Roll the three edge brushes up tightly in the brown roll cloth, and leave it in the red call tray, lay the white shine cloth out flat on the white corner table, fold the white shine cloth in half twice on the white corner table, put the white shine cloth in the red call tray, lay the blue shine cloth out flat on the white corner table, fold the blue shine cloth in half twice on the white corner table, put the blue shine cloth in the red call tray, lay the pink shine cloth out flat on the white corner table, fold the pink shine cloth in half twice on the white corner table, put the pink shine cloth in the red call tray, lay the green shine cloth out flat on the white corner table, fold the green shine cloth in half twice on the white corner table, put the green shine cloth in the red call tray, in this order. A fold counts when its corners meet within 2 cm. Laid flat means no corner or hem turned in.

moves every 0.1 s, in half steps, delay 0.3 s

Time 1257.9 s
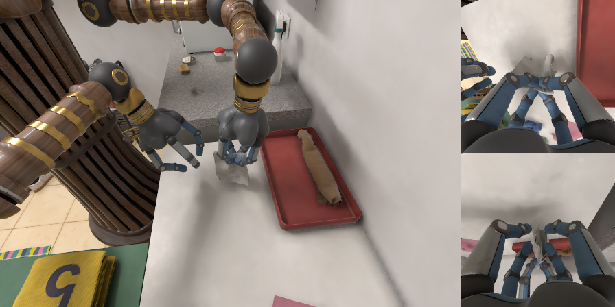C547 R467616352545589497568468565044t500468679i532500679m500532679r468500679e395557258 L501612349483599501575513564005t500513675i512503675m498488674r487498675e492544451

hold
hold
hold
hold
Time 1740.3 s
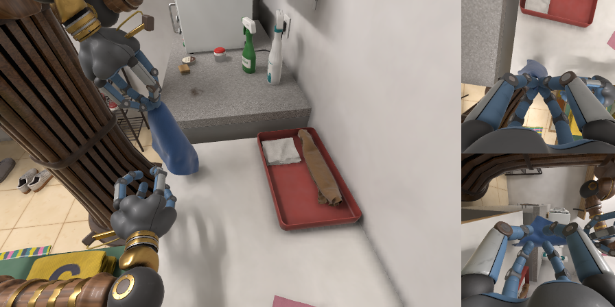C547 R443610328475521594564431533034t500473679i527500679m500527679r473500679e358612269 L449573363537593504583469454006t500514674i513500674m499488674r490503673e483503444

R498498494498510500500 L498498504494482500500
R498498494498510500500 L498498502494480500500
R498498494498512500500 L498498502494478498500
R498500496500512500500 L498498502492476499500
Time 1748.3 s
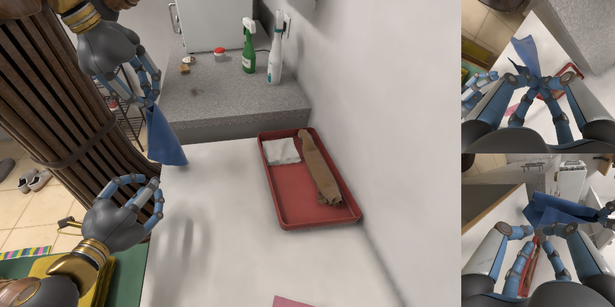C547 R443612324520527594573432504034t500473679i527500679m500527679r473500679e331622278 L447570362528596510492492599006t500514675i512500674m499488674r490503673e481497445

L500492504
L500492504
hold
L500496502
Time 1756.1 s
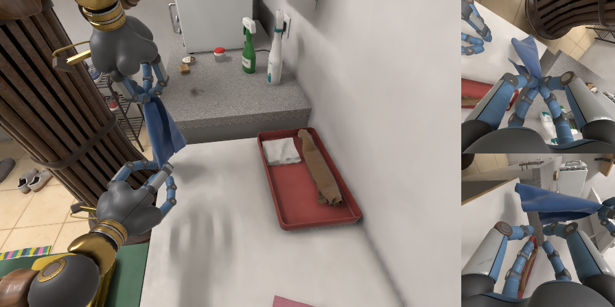C547 R452605329517531594574433509034t500473679i527500679m500527679r473500679e336588254 L447567365495596529401492510006t500514675i512499674m499488674r490503673e481497445

L498498502500490500500
L498498502500492500500
L498498504
L498498504498496500500
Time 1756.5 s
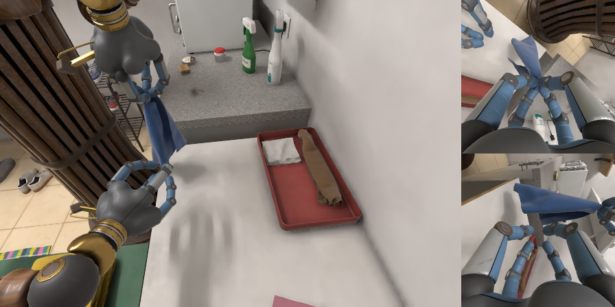C547 R452605329517531594574433509034t500473679i527500679m500527679r473500679e336588254 L447567365492596528400492500006t500514675i512499674m499488674r490503673e481497445

hold
hold
hold
hold
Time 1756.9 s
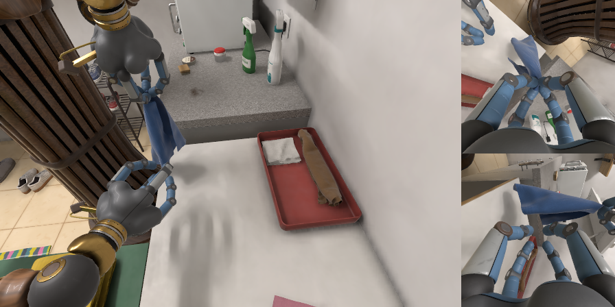C547 R452605329517531594574433509034t500473679i527500679m500527679r473500679e336588254 L447567365491596528400492496006t500514675i512499674m499488674r490503673e481497446

hold
hold
hold
hold
hold
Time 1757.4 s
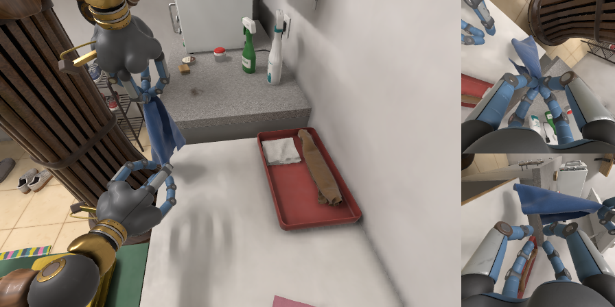C547 R452605329517531594574433509034t500473679i527500679m500527679r473500679e336588254 L447567365491596528400492496006t500514675i512499674m499488674r490503673e481497446

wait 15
R501496508500498498500t500501500i499500500m500499500r501500500
R503496514500496494500
R505494518499496492500
R508494521499494492500e522498498
R508494523497492492500e526500500
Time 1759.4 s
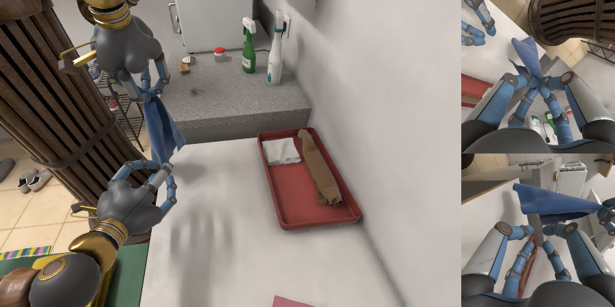C547 R452605330516530594572431510033t500474679i526500679m500526679r474500679e337589254 L447567365491596528400492496006t500514675i512499674m499488674r490503673e481497446

R508494525497492490500e526506502
R508494527499492490500
R508494527501494492500
R508494525499494492500
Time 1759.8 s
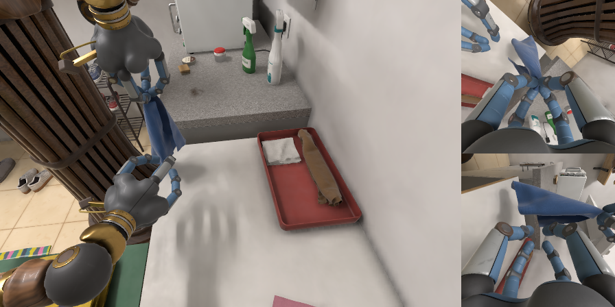C547 R454604335513530594567427514032t500474679i526500679m500526679r474500679e342589254 L447567365491596528400492496006t500514675i512499674m499488674r490503673e481497446

R508494525499494492500
R506494524500496494500
R504496522500498496500e516500501
R502498520
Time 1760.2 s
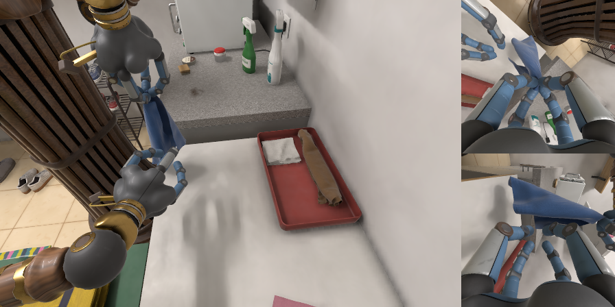C547 R456603340510530595561423518032t500474679i526500679m500526679r474500679e347591255 L447567365491596528400492496006t500514675i512499674m499488674r490503673e481497446

R501500518
R501502518
R499502516
R499502516
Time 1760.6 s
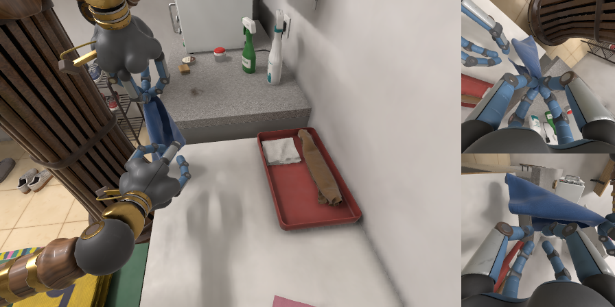C547 R457603344509530595560422519032t500474679i526500679m500526679r474500679e349591255 L447567365491596528400492496006t500514675i512499674m499488674r490503673e481497446

R499504516
R499504516
R499502516
R501502516
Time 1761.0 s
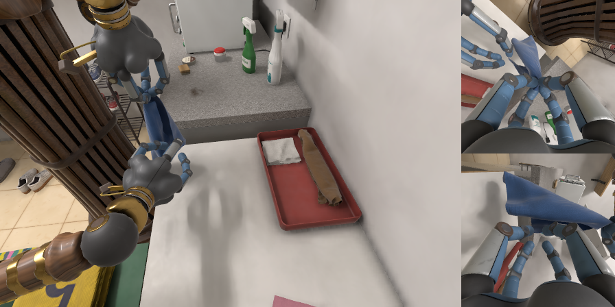C547 R457604347509530595560422518032t500474679i526500679m500526679r474500679e350593256 L447567365491596528400492496006t500514675i512499674m499488674r490503673e481497446

R501504516e510498501
R501504518
R500502520
R502502520
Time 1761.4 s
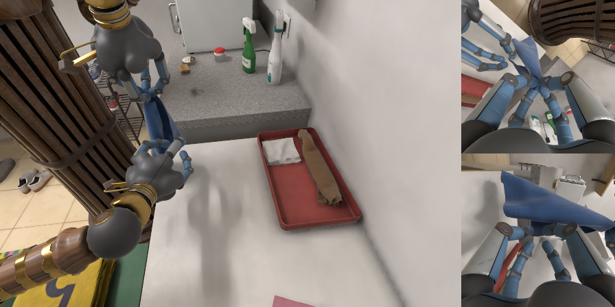C547 R458605350509529595560422518032t500474679i526500679m500526679r474500679e351593256 L447567365491596528400492496006t500514675i512499674m499488674r490503673e481497446

R501502518
R501502516
R501502516
R501502516
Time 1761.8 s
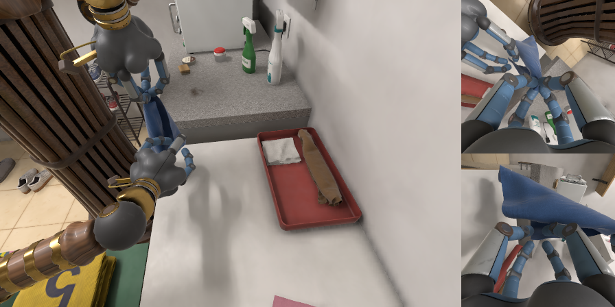C547 R458606354509530595560422518032t500474679i526500679m500526679r474500679e352594257 L447567365491596528400492496006t500514675i512499674m499488674r490503673e481497446

R501502514
R501502510
R501500508
R498498506
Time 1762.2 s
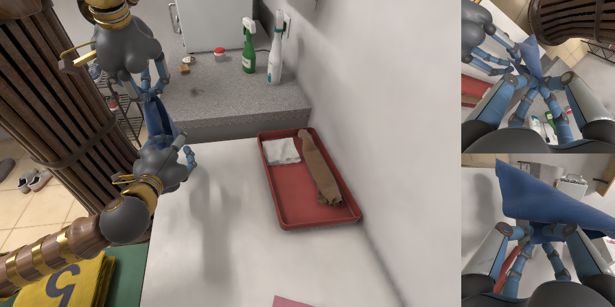C547 R459607357509530595560422518032t500474679i526500679m500526679r474500679e354595258 L447567365491596528400492496006t500514675i512499674m499488674r490503673e481497446

R498498504
hold
hold
hold
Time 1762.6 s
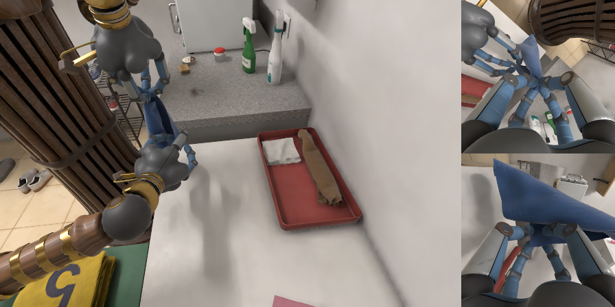C547 R459607358509530595560422518032t500474679i526500679m500526679r474500679e354595258 L447567365491596528400492496006t500514675i512499674m499488674r490503673e481497446

hold
hold
hold
hold
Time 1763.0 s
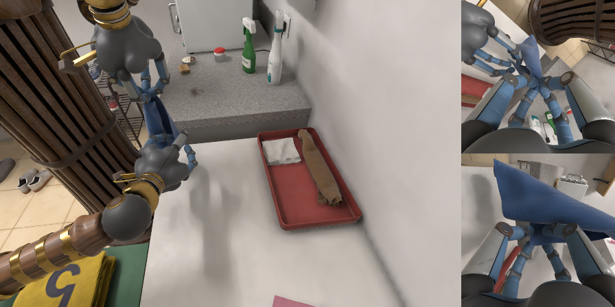C547 R459607358509530595560422518032t500474679i526500679m500526679r474500679e354595258 L447567365491596528400492496006t500514675i512499674m499488674r490503673e481497446

hold
hold
hold
hold
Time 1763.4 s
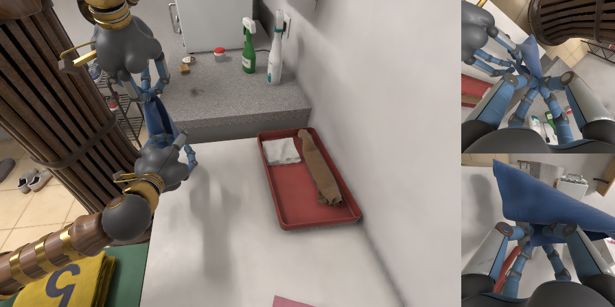C547 R459607358509530595560422518032t500474679i526500679m500526679r474500679e354595258 L447567365491596528400492496006t500514675i512499674m499488674r490503673e481497446

hold
Rt500501500r501500500
Rt500505500i495500500m500495500r506500500
Rt500505500
Rt500506500i495500500m500495500r506500500
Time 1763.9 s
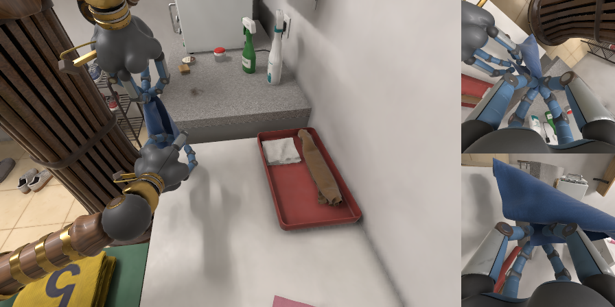C547 R459607358509530595560422518032t500474679i526500679m500526679r474500679e354595258 L447567365491596528400492496006t500514675i512499674m499488674r490503673e481497446

Rt500506500i494500500m500495500r506500500
Rt500506500i495500500m500495500r506500500
Rt500506500i494500500m500494500r506500500
Rt500506499i494500499m500494499r507500499
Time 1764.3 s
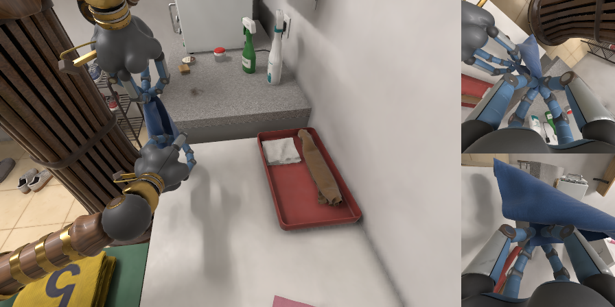C547 R459607358509530595560422518020t500481679i520500679m500520679r481500680e354595258 L447567365491596528400492496006t500514675i512499674m499488674r490503673e481497446

Rt500506499i494500499m500494499r507500499
Rt500506500i494500500m500494500r507500499
Rt500506500i495500500m500495500r508499499
Rt500507499i494500499m500494499r504498498
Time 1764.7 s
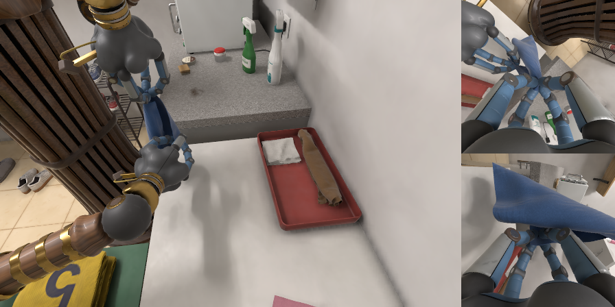C547 R459607358509530595560422518007t500487679i514500679m500514679r486501680e354595258 L447567365491596528400492496006t500514675i512499674m499488674r490503673e481497446

Rt500508499i491500500m500491500
Rt500504498i490501500m501490500
Ri489501498m501489498
Rt500512494i485501491m501485490r514498493
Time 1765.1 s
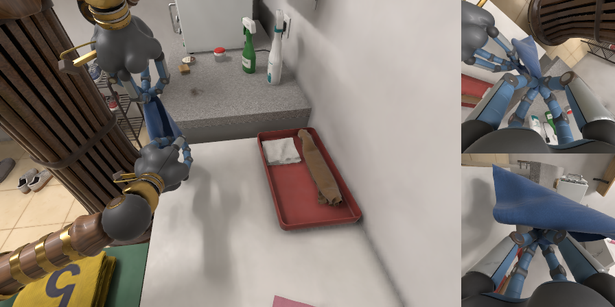C547 R459607358509530595560422518003t500490682i512499682m499513682r486503681e354595258 L447567365491596528400492496006t500514675i512499674m499488674r490503673e481497446

Rt500521489i473501482m502475482r525499486
Rt500528484i463502473m503465473r534499478
Rt500527484i462500473m502463473r534497477
Rt500526484r533497477
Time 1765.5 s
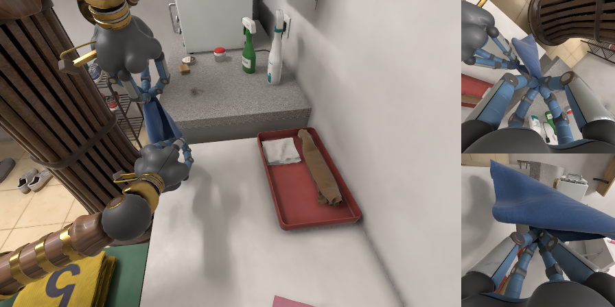C547 R459607358509530595560422518001t500491682i511500683m498512683r487503681e354595258 L447567365491596528400492496006t500514675i512499674m499488674r490503673e481497446

hold
hold
R498500504
Re506494498
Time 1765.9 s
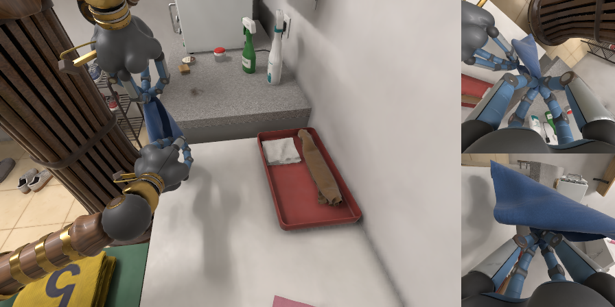C547 R459607358509530595560422518000t500493681i511500683m498512682r488503680e354595258 L447567365491596528400492496006t500514675i512499674m499488674r490503673e481497446

hold
hold
hold
R498498504
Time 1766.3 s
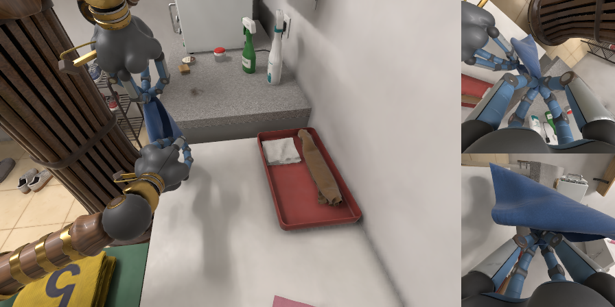C547 R459607358509530595560422518000t500493681i511500683m498512682r488503680e354594257 L447567365491596528400492496006t500514675i512499674m499488674r490503673e481497446

hold
hold
hold
hold
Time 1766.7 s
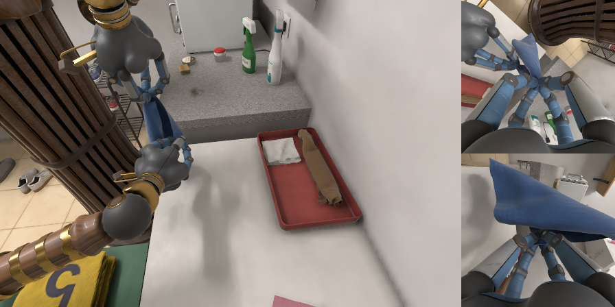C547 R459607358509529595560422518000t500493681i511500683m498512682r488503680e354594257 L447567365491596528400492496006t500514675i512499674m499488674r490503673e481497446

hold
hold
hold
hold
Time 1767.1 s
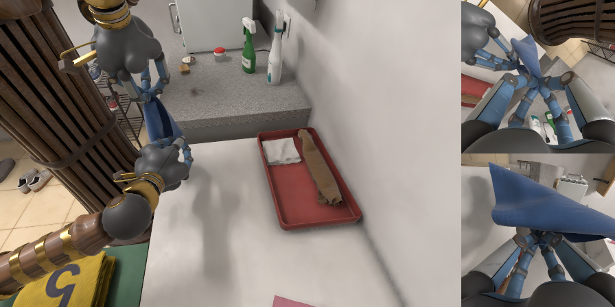C547 R459607358509529595560422518000t500493681i511500683m498512682r488503680e354594257 L447567365491596528400492496006t500514675i512499674m499488674r490503673e481497446

hold
hold
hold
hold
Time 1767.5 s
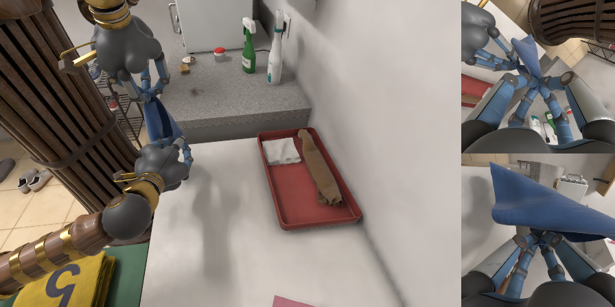C547 R459607358509529595560422518000t500493681i511500683m498512682r488503680e354594257 L447567365491596528400492496006t500514675i512499674m499488674r490503673e481497446

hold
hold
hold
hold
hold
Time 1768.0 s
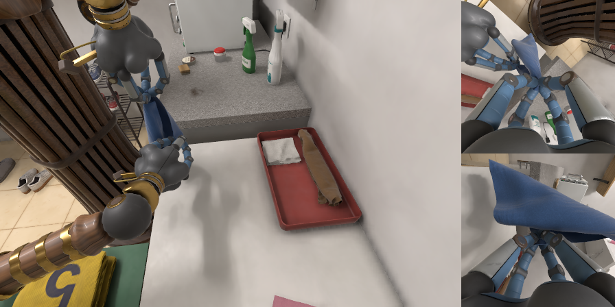C547 R459607358509529595560422518000t500493681i511500683m498512682r488503680e354594257 L447567365491596528400492496006t500514675i512499674m499488674r490503673e481497446

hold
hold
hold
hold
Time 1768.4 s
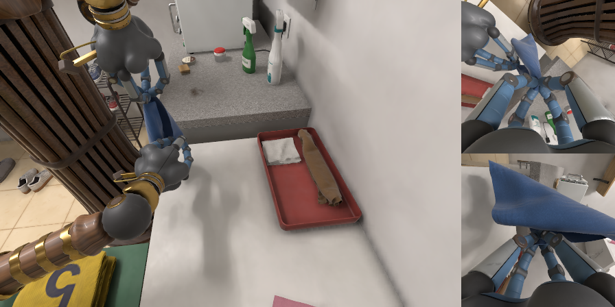C547 R459607358509529595560422518000t500493681i511500683m498512682r488503680e354594257 L447567365491596528400492496006t500514675i512499674m499488674r490503673e481497446

R496498500498500500500 L496500502500504500500
R492496499496500500500 L492500503500508500500
R486494495494500500500 L486498503498510500500
R483492493494498500500 L484498503498512500500
R483492493494498500500 L482498501498514500500
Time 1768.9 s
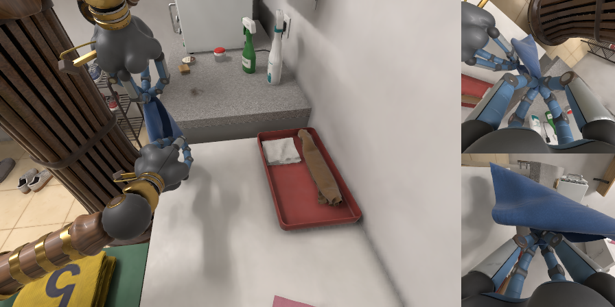C547 R459607358509530595560422519000t500493681i511500683m498512682r488503680e354593257 L446567365491596528400491498006t500514675i512499674m499488674r490503673e481497445

R481492491492500503500 L482500501498514500500
R481492491492500503500 L482500501498516500500
R481492491492498501500 L480500502498516500500
R481494491492498501500 L480500502498516502500
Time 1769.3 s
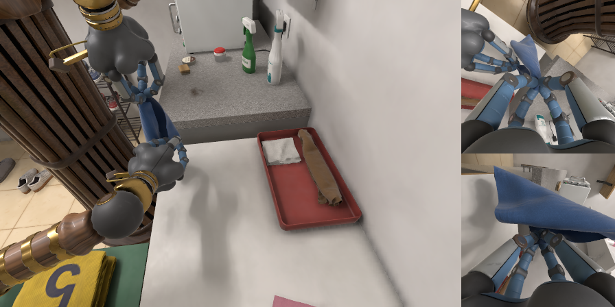C547 R455606356509535593560424523000t500493681i511500683m498512682r488503680e351589255 L443567364494596527401491508006t500514675i512499674m499488674r490503673e481498444

R481494489490500501500 L480500502498518502500
R481494489490500501500e489470487 L482500501496518500500
R481496487492498503500e493470489 L482500501496518500500
R481496487490498503500 L480502502498520500500
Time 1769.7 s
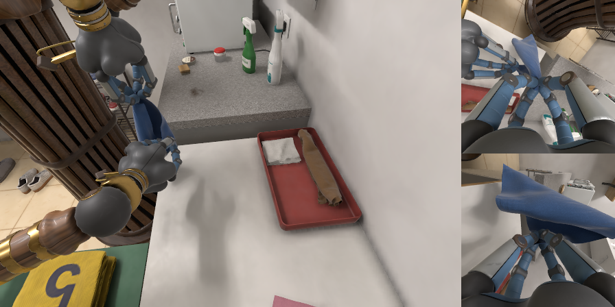C547 R451605353508541591561426528000t500493681i511500683m498512682r488503680e348585252 L439568364496596527403491520006t500514675i512499674m499488674r490503673e481499442

R481496487490498501500 L480504502498520502500
R481496485490498501500 L480504502496520502500
R483496483490500503500 L480504502496522500500
R483496483488500503500 L480506502496522500500e497504488
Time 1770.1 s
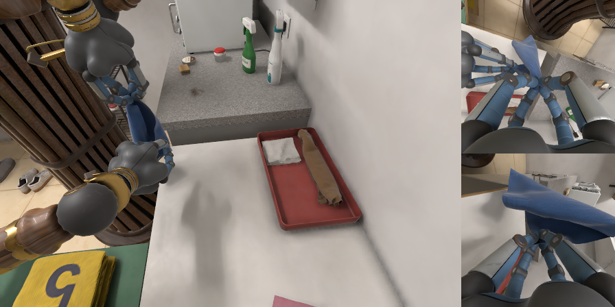C547 R447604350507547588562429533000t500493681i511500683m498512682r488503680e345578250 L435568364500597525407491535006t500514675i512499674m499488674r490503673e481500440

R481496483488498501500 L480506502498522502500
R481496485488498501500 L482506503498522502500
R483496483488498503500 L484508501496524500500
R485496485488498503500e493466491 L484508501496524500500
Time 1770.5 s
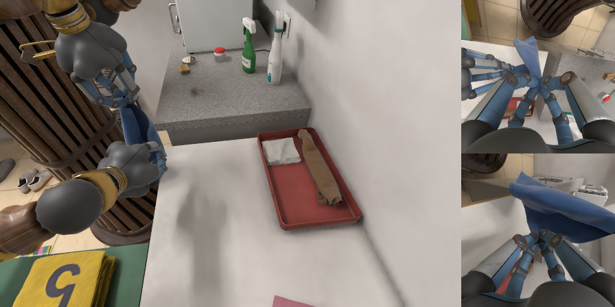C547 R443604345506554584563433539000t500493681i511500683m498512682r488503680e342573248 L432570363503597522414491550006t500514675i512499674m499488674r490503673e481501438

R487496485488500501500e495464492 L484508503496522502500
R485498485488498501500 L488510503496524502500
R487500485488498503500 L490514503496526502500
R487500485486498503500 L488518503496526500500
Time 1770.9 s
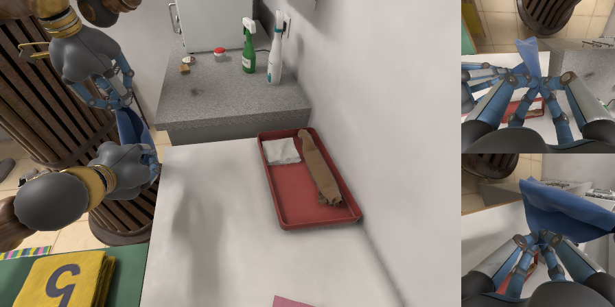C547 R440604341504561579563437545000t500493681i511500683m498512682r488503680e340565246 L428572363506598519424492565006t500514675i512499674m499488674r490503673e481504436

R487502485486498503500 L488522505496528500500
R487502485486500503500 L490524505496530502500e506520500
R487502485484500501500 L490524505496528502500
R487502485486498501500 L491524507496528500500
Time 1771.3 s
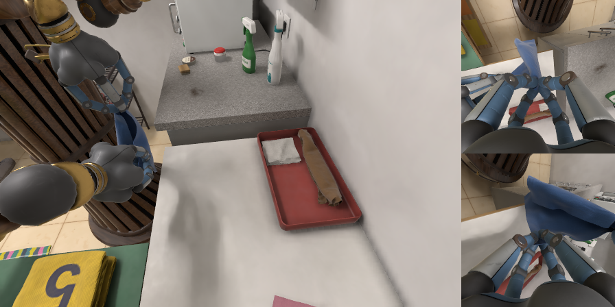C547 R437604337502569573563443552000t500493681i511500683m498512682r488503680e339559245 L426575363508598515439493579006t500514675i512499674m499488674r490503673e483509435

R489504485486498503500e502468496 L491524507496526500500
R491504489488498503500e508468497 L492522505496524502500
R491504491490498503500 L494520504496520502500
R492502495492500501500 L496516504496516500500
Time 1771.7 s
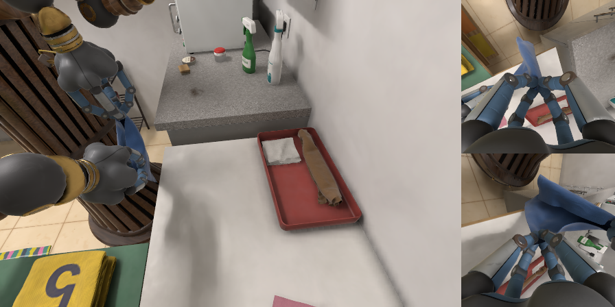C547 R434606332501576565564449558000t500493681i511500683m498512682r488503680e338552245 L424581363510599511458495591006t500514675i512499674m499488674r490503673e484513436

R494500496492500501500 L496510502498512500500
R496500498
hold
hold
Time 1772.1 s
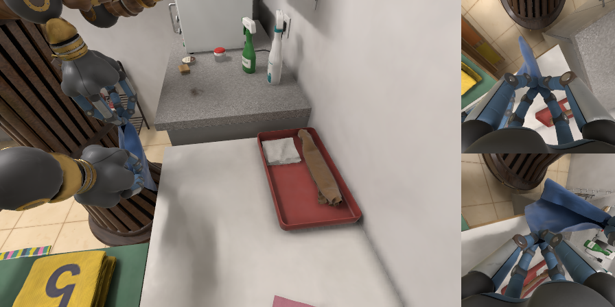C547 R433607330500580560564454561000t500493681i511500683m498512682r488503680e338547244 L424586363510599507472496596006t500514674i512499674m499488674r490503673e485516436

hold
hold
hold
hold
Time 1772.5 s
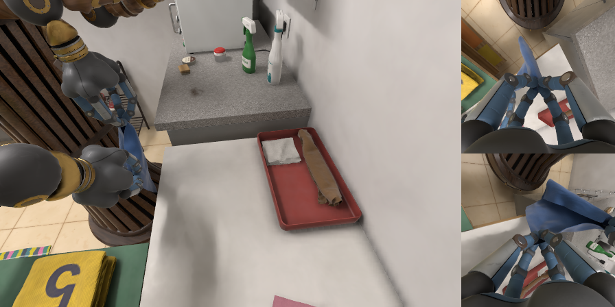C547 R433607329499581559564455562000t500493681i511500683m498512682r488503680e339547244 L423586363510599507473496596006t500514674i512499674m499488674r490503673e485517436

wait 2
Re504524502
Re500544502
Re500556504
Re502560506
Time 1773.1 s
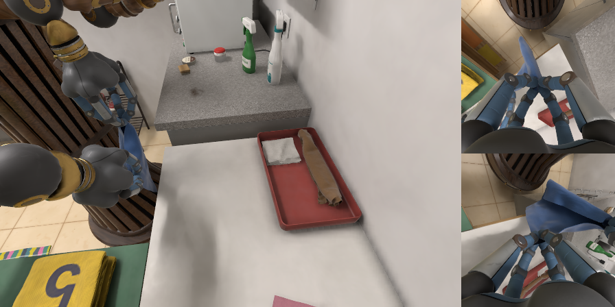C547 R433607329499581559564455562000t500493681i511500683m498512682r488503680e339549244 L423586363510599507473496596006t500514675i512499674m499488674r490503673e485517436

Re507558507
Re509544507
hold
hold
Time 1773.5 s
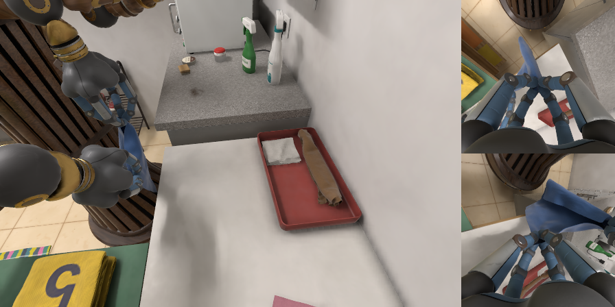C547 R433607329500581559564455562000t500493681i511500683m498512682r488503680e339561246 L423586363510599507473496596006t500514674i512499674m499488674r490503673e485517436

L498500504
hold
hold
Re504510502
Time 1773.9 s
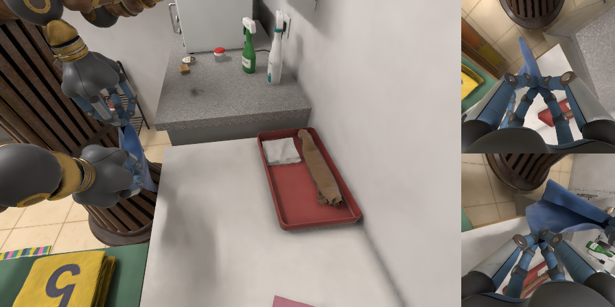C547 R433607329500581559564455562000t500493681i511500683m498512682r488503680e339564246 L423586363510599507473496596006t500514674i512499674m499488674r490503673e485517436

Re504530506
Re509550511
Re509554513
Re511554515
Re513554517
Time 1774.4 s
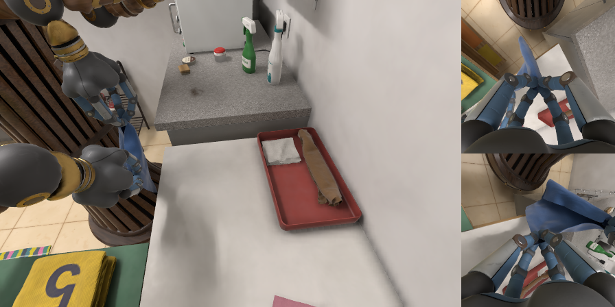C547 R433607329500581559564455562000t500493681i511500683m498512682r488503680e339570247 L423586363510599507473496596006t500514674i512499674m499488674r490503673e485517436

Re511542513
hold
hold
hold
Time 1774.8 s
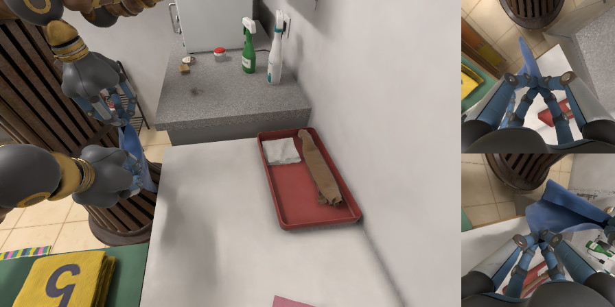C547 R433607329500581559564455562000t500493681i511500683m498512682r488503680e341581251 L423586363510599507473496596006t500514674i512499674m499488674r490503673e485517436

R498500502498500500500 L498506502498506500500
R496504500494500500500 L498512504498512500500
R494508498492498503500 L496518506498516500500
R494510498492498503500 L496524506496518500500
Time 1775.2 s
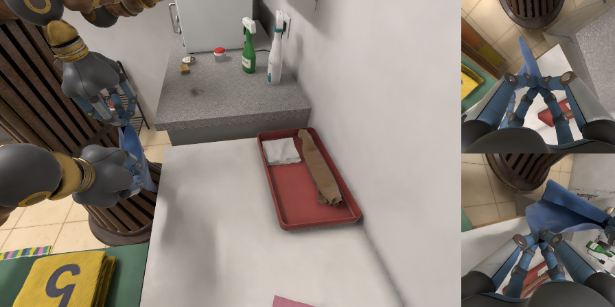C547 R433607329500581559564455562000t500493681i511500683m498512682r488503680e341581251 L423586363510599507473496596006t500514674i512499674m499488674r490503673e485517436

R496512496490500503500 L496528504496520500500
R494512496488500503500 L496530504496522502500
R492512497486498503500 L496532506496524502500
R492514497486498503500 L496532506496526500500
